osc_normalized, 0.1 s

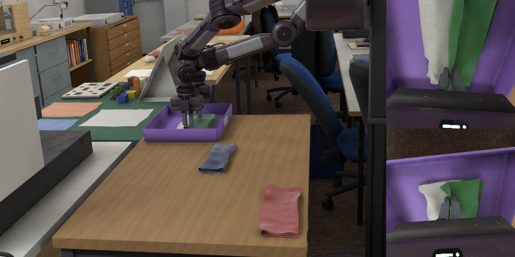R 606 -109 26, 0 0 -100, -98 -20 0, 3. L 570 66 26, 0 0 -100, -98 -21 0, 10. Base. Camera -272 1841 618, 40 -87 -29, -91 -40 -7

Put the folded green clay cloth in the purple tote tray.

[0.012, 0.005, 0.002, 0.000, 0.000, 0.000, 0.69, 0.012, 0.003, -0.001, 0.001, -0.014, 0.000, 0.68, 0.000, 0.000, 0.000]
